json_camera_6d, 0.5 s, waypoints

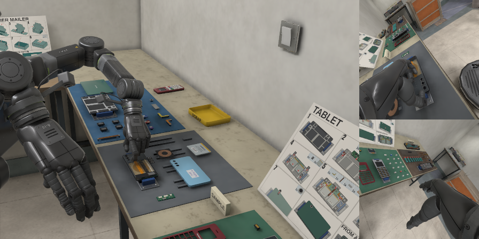R -192 130 651, -3 91 42, 82 26 -52, 96, tips 15 -12 123, 21 106 124, 4 106 125, -13 107 122, -28 104 102. L -161 121 1205, -14 92 36, -40 -38 83, 32, tips 16 -15 108, 16 -79 109, 6 -44 74, -10 -40 66, -22 -39 59. Base. Camera 647, 2 -91 -42
{"right": {"position": [-0.192, 0.130, 0.651], "rotation": [0.579, -0.329, 0.746, 0.815, 0.262, -0.517], "gripper": 0.096, "thumb": [0.015, -0.012, 0.123], "index": [0.021, 0.106, 0.124], "middle": [0.004, 0.106, 0.125], "ring": [-0.013, 0.107, 0.122], "little": [-0.028, 0.104, 0.102]}, "left": {"position": [-0.161, 0.121, 1.205], "rotation": [-0.904, 0.025, -0.426, -0.402, -0.384, 0.831], "gripper": 0.032, "thumb": [0.016, -0.015, 0.108], "index": [0.016, -0.079, 0.109], "middle": [0.006, -0.044, 0.074], "ring": [-0.010, -0.040, 0.066], "little": [-0.022, -0.039, 0.059]}, "base": [0.000, 0.000, 0.000]}

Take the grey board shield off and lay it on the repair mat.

{"right": {"position": [-0.192, 0.130, 0.651], "rotation": [0.579, -0.329, 0.746, 0.815, 0.262, -0.517], "gripper": 0.096, "thumb": [0.015, -0.012, 0.123], "index": [0.021, 0.106, 0.124], "middle": [0.004, 0.106, 0.125], "ring": [-0.013, 0.107, 0.122], "little": [-0.028, 0.104, 0.102]}, "left": {"position": [-0.162, 0.132, 1.210], "rotation": [-0.903, 0.017, -0.429, -0.403, -0.382, 0.832], "gripper": 0.031, "thumb": [0.015, -0.016, 0.107], "index": [0.016, -0.078, 0.108], "middle": [0.006, -0.043, 0.074], "ring": [-0.010, -0.041, 0.066], "little": [-0.021, -0.040, 0.059]}, "base": [0.000, 0.000, 0.000]}
